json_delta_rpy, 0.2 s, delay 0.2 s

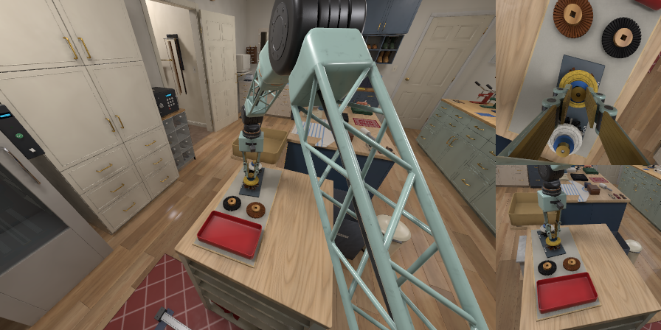R 751 499 128, 0 0 -100, -29 96 0, 29. Camera 61 243 719, 75 30 -59, 37 -93 0

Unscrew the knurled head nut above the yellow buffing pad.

{"arm": {"rotation": {"roll": 0.0, "pitch": 0.0, "yaw": 0.3}, "grip": 0.22}}
